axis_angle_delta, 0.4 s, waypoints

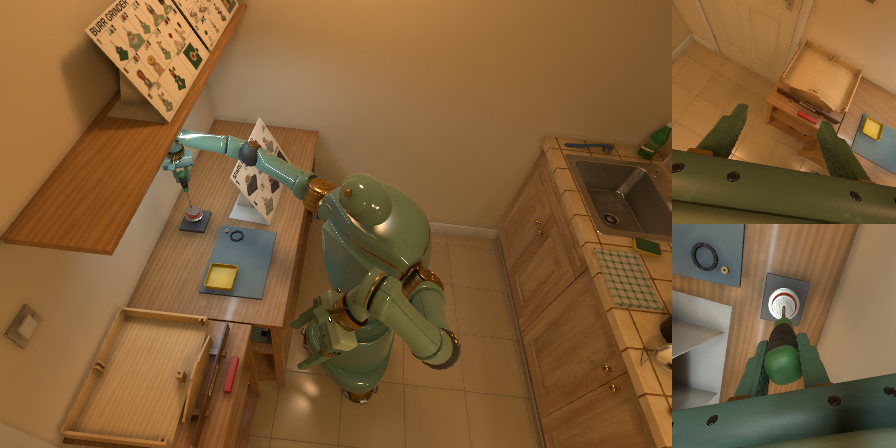R 374 -726 1046, 1 1 -100, 93 -37 1, 29. L 533 227 1416, 59 -31 -74, -47 -88 0, 76. Camera 738 479 2195, -46 -44 -77, -75 66 7

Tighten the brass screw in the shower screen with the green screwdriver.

right position: -0.2 -0.2 -0.7; rotation: -0.48 0.66 -0.57 0.9; gripper: 0.0
left position: 0.0 0.0 0.0; rotation: 0.02 -0.11 -0.99 0.1
